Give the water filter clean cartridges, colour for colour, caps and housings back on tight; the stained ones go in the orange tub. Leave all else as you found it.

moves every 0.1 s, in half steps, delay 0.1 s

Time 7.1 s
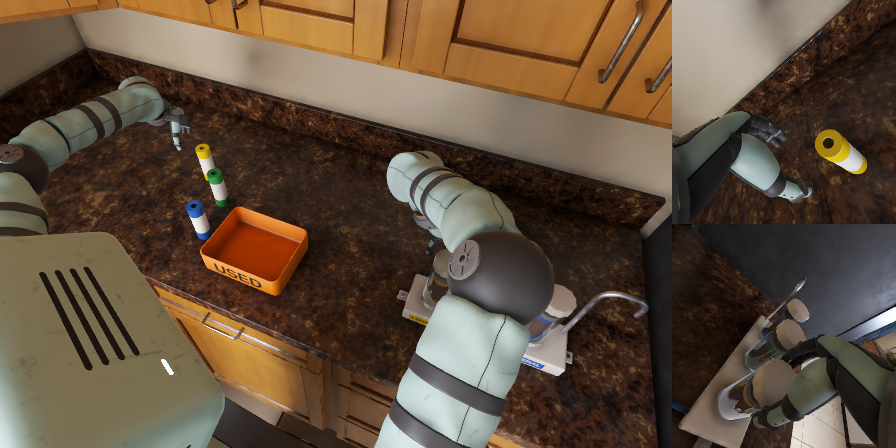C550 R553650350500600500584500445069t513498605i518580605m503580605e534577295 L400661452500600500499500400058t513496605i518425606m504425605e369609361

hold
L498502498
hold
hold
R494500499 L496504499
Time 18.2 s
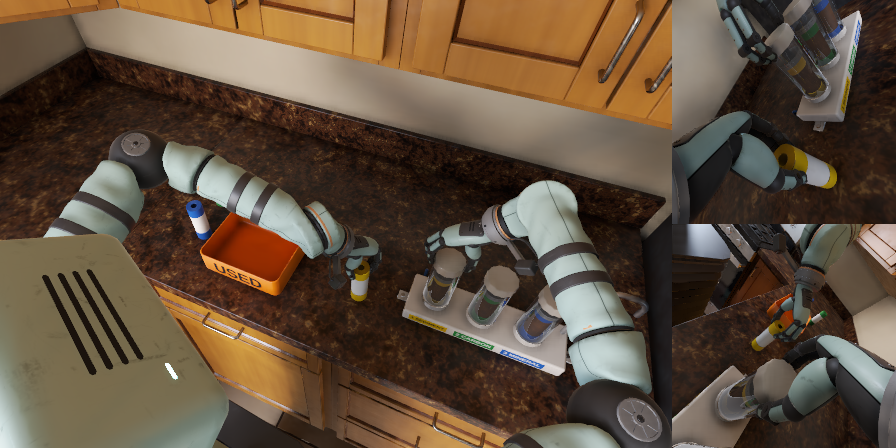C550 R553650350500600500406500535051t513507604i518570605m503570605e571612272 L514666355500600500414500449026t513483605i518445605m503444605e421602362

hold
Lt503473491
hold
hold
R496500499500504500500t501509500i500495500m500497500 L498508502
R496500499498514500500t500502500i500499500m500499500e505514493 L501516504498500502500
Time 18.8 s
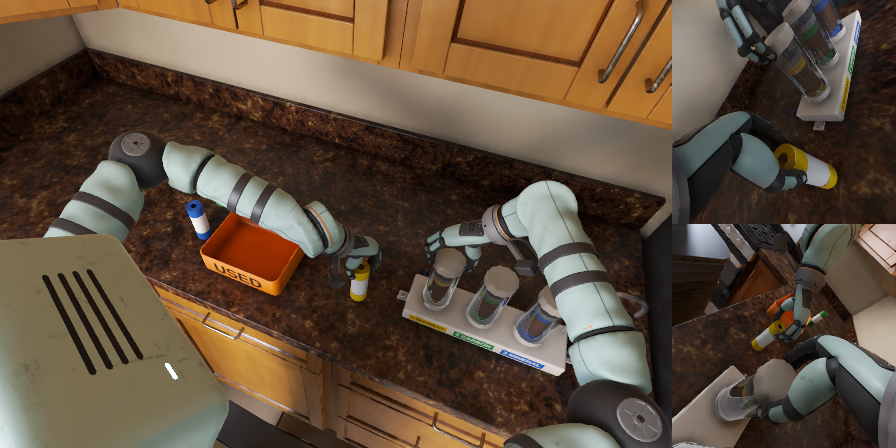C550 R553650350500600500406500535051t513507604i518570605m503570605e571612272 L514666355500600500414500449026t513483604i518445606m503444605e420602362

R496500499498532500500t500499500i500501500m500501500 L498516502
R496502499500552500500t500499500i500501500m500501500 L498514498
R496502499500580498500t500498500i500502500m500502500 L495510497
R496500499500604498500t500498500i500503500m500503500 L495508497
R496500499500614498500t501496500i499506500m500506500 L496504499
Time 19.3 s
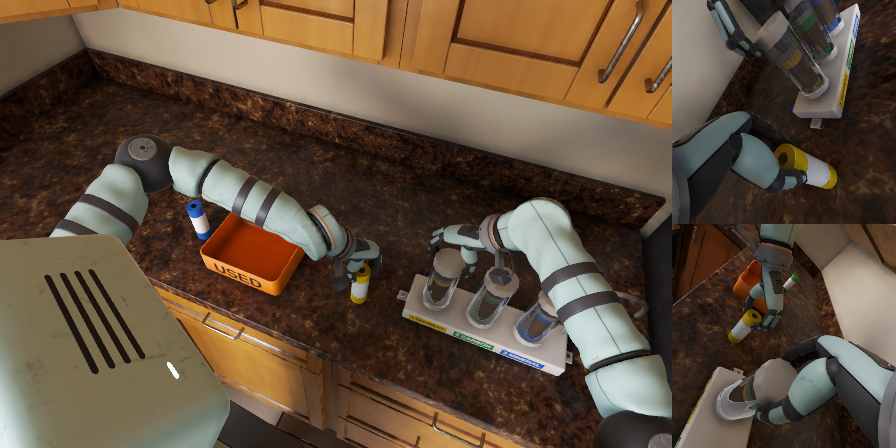C550 R553650350501600499445501583057t512504604i518573605m503573605e575609261 L514670356499600499414498449026t513483604i518445605m503444605e422605363

R494500499500616500500t501497500m500505500
R494500501502616500500i500503500m500503500
R494500501502616500500
R496500501500618500500
R498500502500618498500i500499500
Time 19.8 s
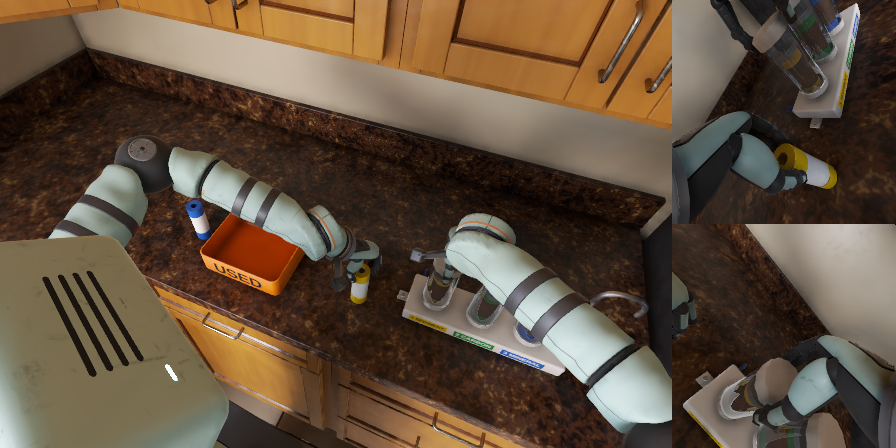C550 R553650350499600500549501587064t513501604i518578605m503577605e571597263 L514670356499600499414498449026t513483604i518445605m503444605e422605363

R498500502499618496500
R496500501497618496500e441456578
R496500499498618498500t500501500
R498498498500616498500
R496500499498608498500e419472569
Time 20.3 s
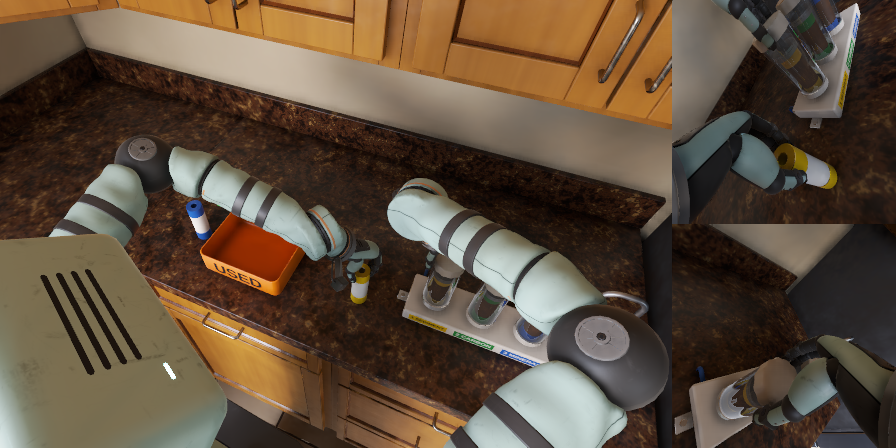C550 R553650350499600501600501506063t513501604i518577605m503577605e557586281 L514670356499600499414498449026t513483604i518445605m503444605e422604362

R493502497496602499500e393460565
R496496499500574498500e406466547
R496492503502532498500
hold
R498502498
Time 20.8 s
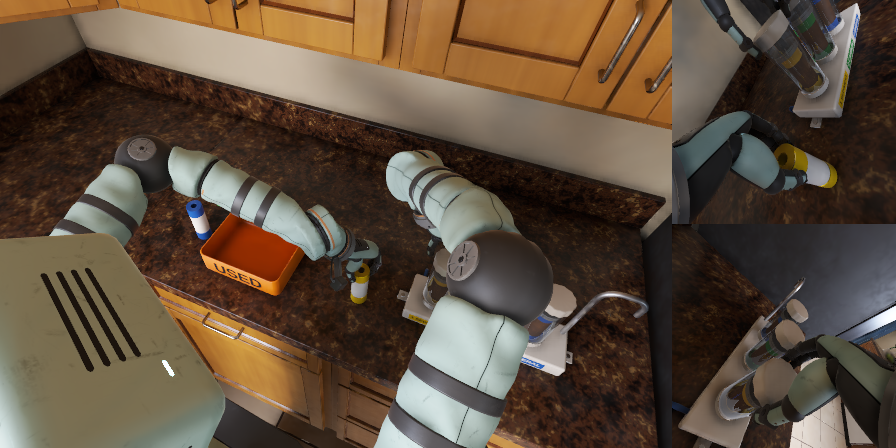C550 R553650350500600500583500445063t513502604i518577605m503577605e534577295 L514670356499600499414499449026t514483604i518445605m503444605e422605362

Ri500499500 Lt502474492
R494500501500498500500t500505500i500495500m500495500 Lt501487498i499508498m500505499
R494500501500496500500 Lt500501500i500499500m500500501
R496500501500494500500t500505500i500495500m500495500 Lm500499500
R498500498500492500500t500501500i500499500m500500499 Lt500501500i500498500m500498500
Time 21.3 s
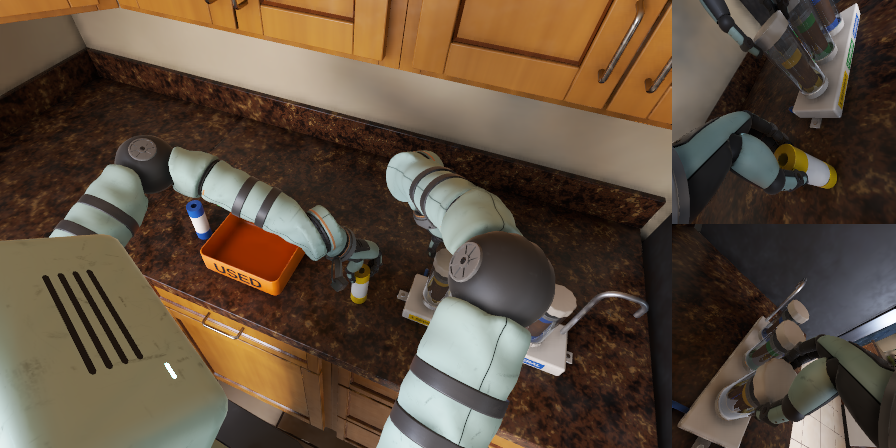C550 R553650350500600500585500447055t513505604i518573605m503573605e534577295 L514670356499600499414499449029t513485605i518444606m503444606e422605362

R498500498500482500500t500508500i500494500m500498500 Lt500501500i500498500m500497500
R496500499500466500500t500518498i500488499m500495499 Lt500502500i500497500m500496500
R496502499500438500500t501527496i499483498m500492499 Lt500507500i500490500m500490500
R498502498500406500500 Lt500511500i500485500m500486500
R498500498500388502500t500525496i499482498m500491499
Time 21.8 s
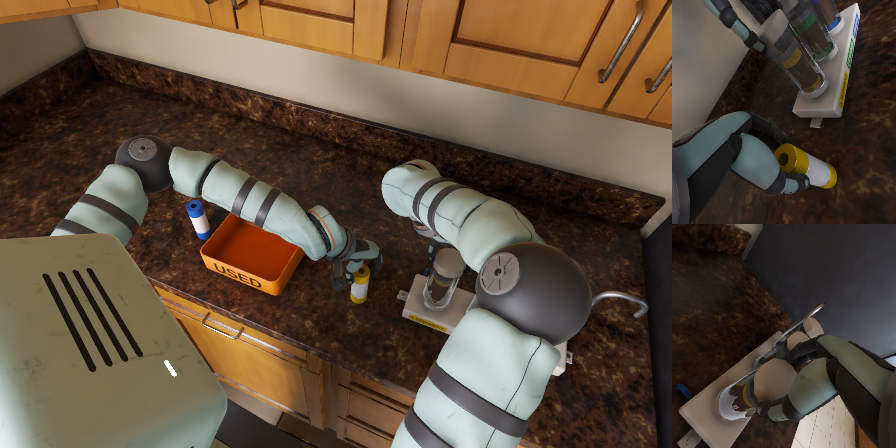C550 R553650350500600500598500482050t514508604i518571605m503571605e539575290 L514670356499600499414498449040t513490605i518437606m503436606e422605363

R496502499500382502500t500522497i500485499 L498502498t499504499m500492499
R495502497500382500500t500519498i500487499m501493500
R495502497500382502500t499515498i500489499m501495499 Lt500499500
R495502497500382502500t499512499i500491500m501496500e575558410 L494490499t500499500
R495502497500386502500t499510499i500492499 L494472499500498500500
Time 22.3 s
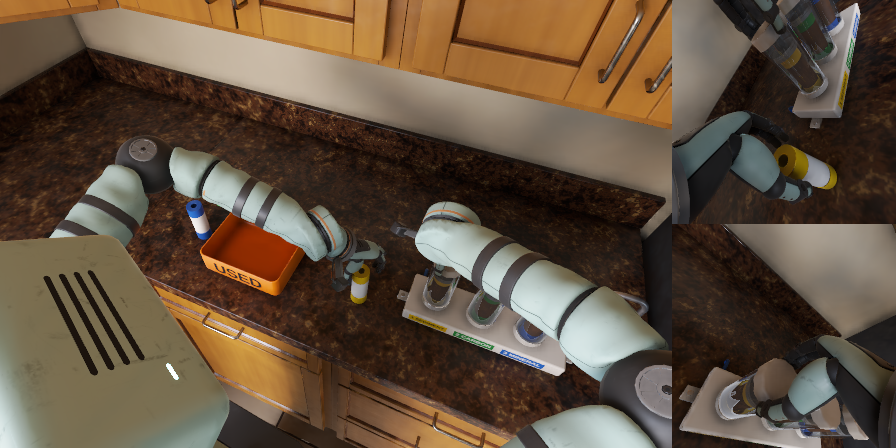C550 R553650350500600499559501580051t514508605i518571605m503571605e563582268 L514670356499600499414498449057t513496604i518427606m503426605e422605363

R495502497500388502500i500492500m500496500 L496460499498496498500
R496502499500390502500t499512499i500490499e541580465 L496462501493496495500
R498502498500390502500t500513499m500495499 L495464505486494490500
R497502496500388502500t500514499 L498462510471490480500
R496502499500384502500m501495499 L499462518457488470500
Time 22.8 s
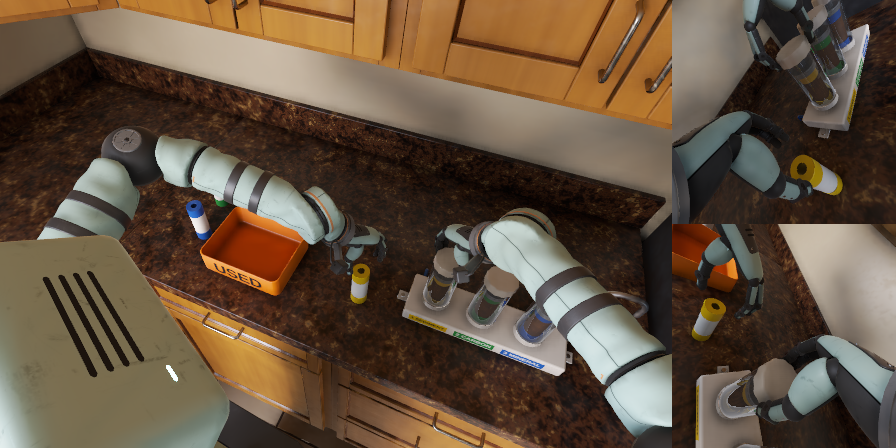C550 R553649350501600499459502591051t514508604i518571605m503572605e573598258 L514659356505599491416499446056t513495604i518427606m503426605e418600362

R496502499499380504500e488568569 L504466526445488460500
R496500499501398504500e481564572 L506470529443486456500
R496502499500446502500 L509474531449486459500
L508478527458488464500
R495502497498498500500t499515499i499490500 L509484521469492472500
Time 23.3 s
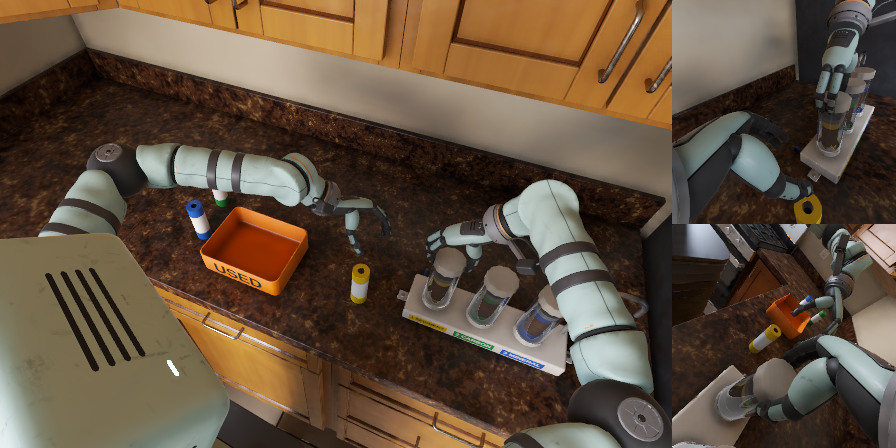C550 R553649350500600500406500535051t514507605i519571605m504571605e571612272 L518650363541577450423500436056t513495604i518427606m503426605e405613367

L506490515479494481500
hold
Rt500517498i499488499m500494499 L498502500
Rt500519498i499487499
hold
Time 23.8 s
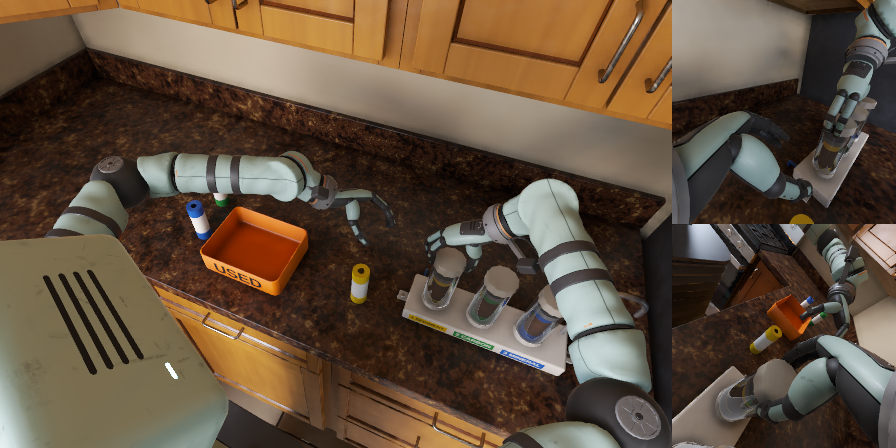C550 R553649350500600500406500534051t513507605i518570606m503571605e571612273 L520647365551564443426500433056t513495604i518427606m503426605e403620367

hold
hold
Ri499488499 L495502497
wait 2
R496502499500506500500t501515499i499490499m500495500
R496502499502516500500t500506500i500496500m500498500e508516489
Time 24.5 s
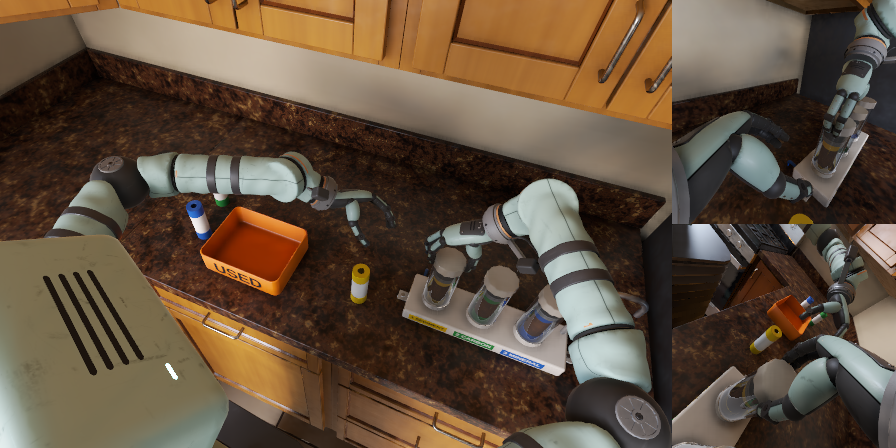C550 R553649349500600500406500534051t513507605i518570606m503571605e571612273 L520647365551565443426500433056t513495604i518427606m503426605e403620368

R496502499502532498500t501500500i500501500m500501500
R496502499500550498500t500499500
R496502499498580500500t500499500i500502500m500502500 L498502498
R496502499500604500500t500498500i500502500m500502500
R496502499502614498500t501496500i500505500m500505500 L496500499
